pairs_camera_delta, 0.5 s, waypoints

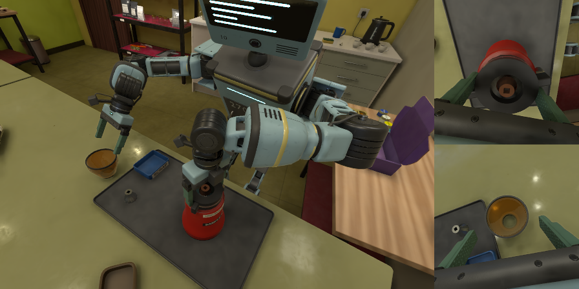R -380 -7 708, -43 88 20, -77 -47 44, 110. L -32 125 553, -8 74 67, 75 -40 53, 96. Base. Camera 633, 7 -74 -67

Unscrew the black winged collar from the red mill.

R: position x=+0 y=+1 z=-1 rotation rx=+0.1 ry=+0.0 rz=+0.0 | L: position x=+0 y=+1 z=+1 rotation rx=+2.2 ry=-21.8 rz=-19.9 grip=-26 | base forward=+0 left=+0 turn_left=+0.0
